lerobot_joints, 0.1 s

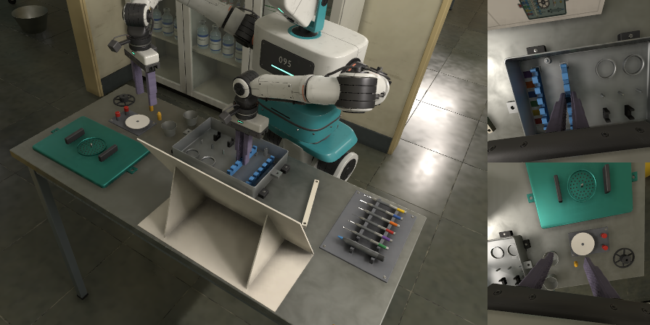R joints 131 51 -120 97 -65 91 -134, 456 -294 986, 0 0 -100, -11 -99 0, 70. L joints 118 19 -111 113 -69 71 -84, 360 44 883, 0 0 -100, 19 -98 0, 11. Torso joints 277. Base. Camera 1078 686 1714, -56 -50 -66, -70 72 5
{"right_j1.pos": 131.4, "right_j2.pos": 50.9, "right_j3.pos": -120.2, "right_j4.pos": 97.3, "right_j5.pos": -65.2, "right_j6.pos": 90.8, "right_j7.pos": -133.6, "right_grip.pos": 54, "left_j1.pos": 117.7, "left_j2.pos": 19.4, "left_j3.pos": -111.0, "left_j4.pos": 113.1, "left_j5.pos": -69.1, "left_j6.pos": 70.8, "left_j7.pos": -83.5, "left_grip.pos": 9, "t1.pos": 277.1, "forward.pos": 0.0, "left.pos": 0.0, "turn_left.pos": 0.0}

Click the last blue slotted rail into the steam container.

{"right_j1.pos": 131.3, "right_j2.pos": 50.9, "right_j3.pos": -120.2, "right_j4.pos": 97.2, "right_j5.pos": -65.2, "right_j6.pos": 90.7, "right_j7.pos": -133.7, "right_grip.pos": 54, "left_j1.pos": 116.3, "left_j2.pos": 18.8, "left_j3.pos": -112.1, "left_j4.pos": 113.2, "left_j5.pos": -71.0, "left_j6.pos": 69.5, "left_j7.pos": -82.8, "left_grip.pos": 0, "t1.pos": 277.0, "forward.pos": 0.0, "left.pos": 0.0, "turn_left.pos": 0.0}
